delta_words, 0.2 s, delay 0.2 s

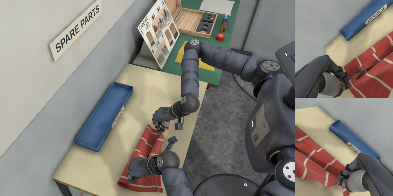R 60 931 682, -1 100 0, -95 -1 30, 0, tips 15 39 125, 21 50 125, 4 48 126, -13 46 122, -28 49 109. L -24 928 470, -1 100 0, 92 1 -40, 0, tips 14 -38 124, 21 -52 126, 3 -54 125, -13 -55 122, -28 -56 110. Base. Camera 1015, 0 73 69, 100 0 0

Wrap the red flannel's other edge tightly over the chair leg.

R right 20 down 23 near 7 tipaway 0 open 1t502519494i499490496m501495497r500500500l500500500 L right 17 down 9 near 6 open 35t501517500i500480500m501482500r501483500l501482499 B500500500
